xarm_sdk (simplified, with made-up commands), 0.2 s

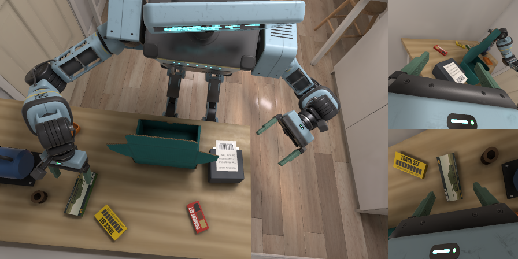R 571 -359 101, 36 -3 -93, -8 -100 0, 92. L 428 260 200, 64 -74 -23, -68 -68 28, 110. Base. Camera 701 -12 888, -40 3 -92, -10 99 8
right.set_servo_cartesian([571.4, -358.5, 101.4, 179.8, -20.9, -4.5])
right.set_gripper_position(711)
left.set_servo_cartesian([428.0, 260.3, 199.7, 128.8, -68.6, 4.2])
left.set_gripper_position(850)
base.move(0.0, 0.0, 0.0)

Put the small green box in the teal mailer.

right.set_servo_cartesian([572.9, -358.4, 97.5, 179.8, -20.9, -4.4])
left.set_servo_cartesian([428.0, 260.3, 199.7, 128.7, -68.6, 4.2])
base.move(-0.1, 0.1, 0.0)
